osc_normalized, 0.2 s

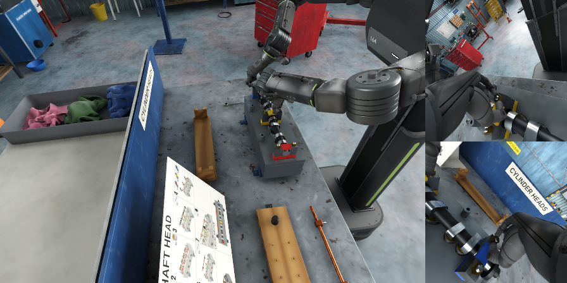R 497 -179 179, -1 -1 -100, 99 14 -1, 6, tips 15 25 91, 15 51 92, 5 38 52, -8 36 47, -18 35 43. L 448 -2 179, 1 1 -100, 61 79 1, 7, tips 15 -25 90, 15 -51 92, 5 -37 56, -8 -35 50, -18 -34 45. Base. Camera 710 674 773, 0 -68 -73, -99 9 -9

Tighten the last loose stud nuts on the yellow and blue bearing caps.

[-0.008, 0.006, 0.000, 0.008, 0.005, 0.605, 0.69, 0.000, -0.012, 0.000, -0.006, 0.026, 0.000, 0.000, -0.002, 0.016, 0.001, 0.004, 0.012, -0.002, 0.003, 0.007, 0.004, 0.005, -0.001, -0.008, 0.000, 0.605, 0.71, -0.003, 0.009, -0.001, -0.004, -0.022, 0.000, 0.000, 0.000, 0.000, 0.000, 0.000, 0.000, 0.000, 0.000, 0.000, 0.000, 0.000, 0.000]
